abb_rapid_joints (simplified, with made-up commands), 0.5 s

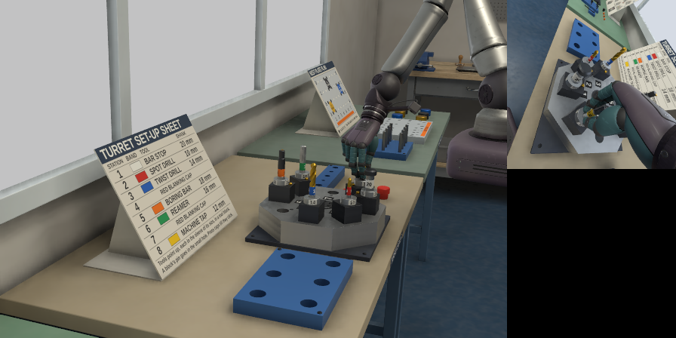R joints 39 37 50 131 32 16 -108, 354 138 139, 0 0 -100, 17 98 0, 4, tips 16 37 125, 25 58 126, 7 55 125, -10 42 57, -22 41 52. Torso joints 740. Base. Camera -185 1636 590, 48 -83 -27, -86 -50 2
MoveAbsJ [39.1,37.1,49.5,131.3,31.7,16.4,-108.2], v10, fine, tool0;
g_MoveTo 4.1;
Set_thumb [15.5,37.2,124.6];
Set_index [24.6,57.7,125.9];
Set_middle [6.6,54.8,125.2];
Set_ring [-9.7,42.4,57.5];
Set_little [-21.8,40.8,52.3];
Set_torso [739.9];
Set_base [0.0,0.0,0.0];

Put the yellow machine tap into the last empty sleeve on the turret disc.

MoveAbsJ [39.2,37.0,49.6,131.3,31.8,16.4,-108.2], v10, fine, tool0;
g_MoveTo 25.3;
Set_thumb [15.4,26.9,124.5];
Set_index [23.5,66.9,125.8];
Set_middle [6.6,67.8,125.2];
Set_ring [-9.6,40.1,62.8];
Set_little [-21.2,39.1,56.5];
